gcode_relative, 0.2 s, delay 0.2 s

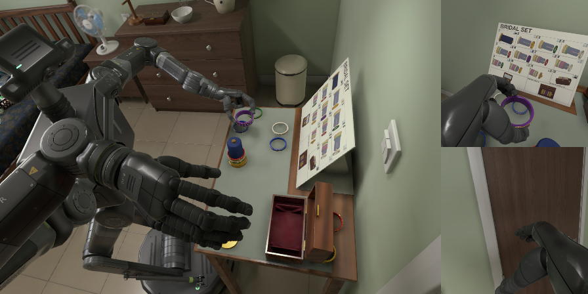R 396 -362 594, 83 1 -56, 30 -85 43, 96, tips 15 -12 123, 21 106 124, 4 106 125, -13 107 122, -28 104 102. L 454 200 176, 28 -60 -75, -94 -34 -8, 64, tips 15 -7 124, 24 -85 126, 7 -88 126, -9 -41 62, -21 -39 56. Camera 430 -557 915, -8 64 -76, 98 -9 -18

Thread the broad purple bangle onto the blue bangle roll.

T1 G91 G1 X-0.2 Y-0.4 Z0.0
T2 G91 G1 X-16.5 Y-21.1 Z3.1 A-0.1 B-0.1 C-1.7 S60.5
